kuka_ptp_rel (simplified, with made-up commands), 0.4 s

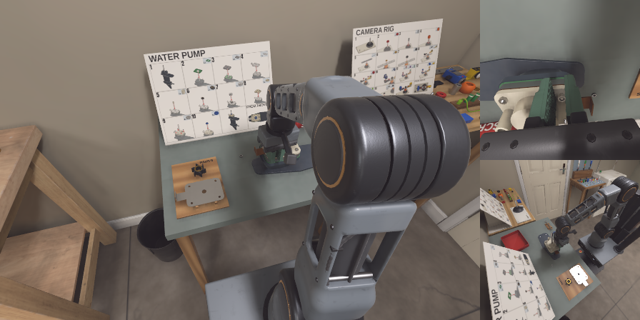R joints 10 6 116 0 58 -15, 429 -61 98, 0 0 -100, -10 100 0, 15. Torso joints 424. Base. Head -14 49. Camera 16 147 590, 64 -16 -75, -25 -97 0

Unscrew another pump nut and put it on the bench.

PTP_REL {A1 -1.78, A2 0.47, A3 -0.55, A4 -0.20, A5 0.01, A6 48.66}
